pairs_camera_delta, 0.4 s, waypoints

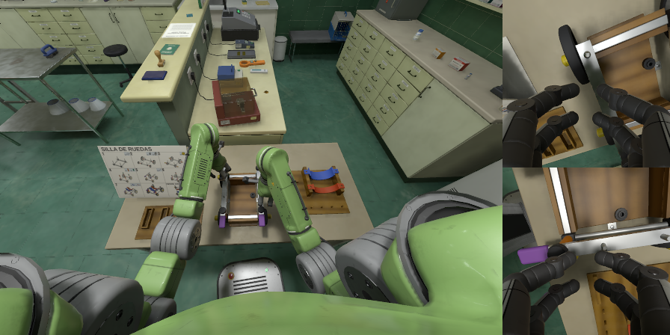R 57 124 695, -1 57 82, 11 -81 57, 19, tips 18 -18 145, 18 17 145, -18 17 145, -18 -16 145. L -147 30 759, 2 53 85, 93 30 -21, 18, tips 19 18 145, 18 -15 145, -18 -16 144, -18 16 145. Base. Head -8 56. Camera 824, 0 -56 -83

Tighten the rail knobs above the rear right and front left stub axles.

R: position x=-12 y=-120 z=+74 rotation rx=+0.8 ry=-4.0 rz=-6.0 grip=+5 thumb thumb_x=+0 thumb_y=-2 thumb_z=+2 index index_x=+0 index_y=+3 index_z=+2 middle middle_x=+0 middle_y=+4 middle_z=+2 ring ring_x=+0 ring_y=-4 ring_z=+2 | L: position x=+16 y=+106 z=-77 rotation rx=-1.2 ry=-11.2 rz=-16.5 grip=+6 thumb thumb_x=+0 thumb_y=+2 thumb_z=+2 index index_x=+0 index_y=-5 index_z=+2 middle middle_x=+0 middle_y=-4 middle_z=+3 ring ring_x=+0 ring_y=+5 ring_z=+2 | base forward=+0 left=+0 turn_left=+0.0 | head pan=+0.1 tilt=+0.0
